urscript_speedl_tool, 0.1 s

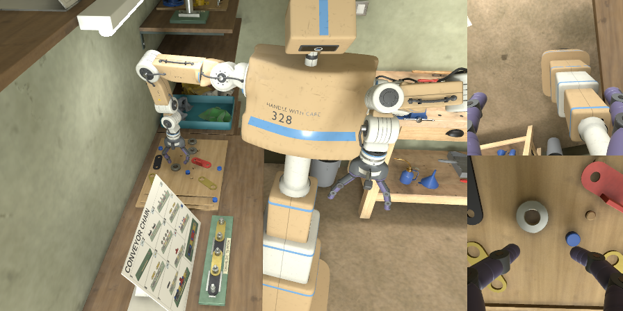R -267 1078 1304, 0 100 3, 100 0 -8, 55, tips 0 -36 146, 0 36 147. L 338 716 697, 0 100 0, -96 0 28, 126, tips 0 75 146, 0 -74 147. Base. Camera 1160, 0 63 78, 100 0 0

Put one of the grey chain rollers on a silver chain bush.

speedl(in_tool([0.081, -0.056, 0.052, 0.00, -0.06, -0.03]), a=5) # right
rq_move(142) # right
set_thumb([0.000, 0.000, 0.000]) # right
set_index([0.000, 0.000, 0.000]) # right
speedl(in_tool([0.000, 0.000, 0.000, 0.00, 0.00, 0.00]), a=5) # left
rq_move(0) # left
set_thumb([0.000, 0.000, 0.000]) # left
set_index([0.000, 0.000, 0.000]) # left
set_base([0.000, 0.000, 0.00])
